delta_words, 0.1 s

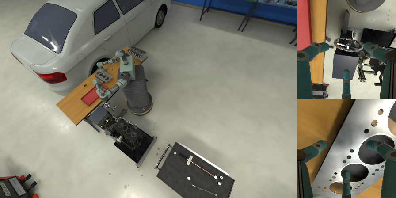R -985 1729 1576, -1 100 -1, -62 -2 -79, 95, tips 0 -55 147, 48 28 146, -48 28 146. L -789 1469 998, 0 100 0, 100 0 8, 83, tips 0 50 147, 43 -25 146, -43 -25 146. Base. Camera 2515, -7 87 49, 100 9 0

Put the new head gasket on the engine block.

R right 0 close 12t500508500i492496501m507496501 L right 0 tipaway 0 close 1t500500500i500500500m500500500 B500500500
